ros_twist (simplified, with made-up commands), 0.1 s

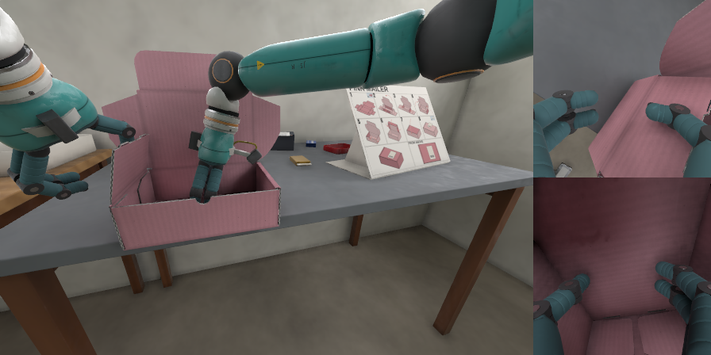R 548 -2 22, 1 28 -96, -99 15 4, 75, tips 0 -46 146, 12 45 147, -12 46 147. L 543 147 103, 60 -3 -80, 50 -77 40, 48, tips 0 33 129, 12 -32 131, -12 -32 131. Base. Camera 188 -26 204, 90 -26 -35, -28 -96 0

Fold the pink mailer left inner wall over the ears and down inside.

right_twist: {linear: {x: 0.000, y: 0.000, z: 0.000}, angular: {x: 0.00, y: 0.00, z: 0.00}}
right_gripper: {position: 0.080}
right_thumb: {thumb_x: 0.000, thumb_y: 0.000, thumb_z: 0.000}
right_index: {index_x: 0.000, index_y: 0.000, index_z: 0.000}
right_middle: {middle_x: 0.000, middle_y: 0.000, middle_z: 0.000}
left_twist: {linear: {x: 0.035, y: -0.036, z: 0.021}, angular: {x: 0.70, y: -0.15, z: -0.90}}
left_gripper: {position: 0.048}
left_thumb: {thumb_x: 0.000, thumb_y: 0.014, thumb_z: 0.020}
left_index: {index_x: 0.000, index_y: -0.014, index_z: 0.015}
left_middle: {middle_x: 0.000, middle_y: -0.011, middle_z: 0.015}
cmd_vel: {linear: {x: 0.000, y: 0.000}, angular: {z: 0.00}}
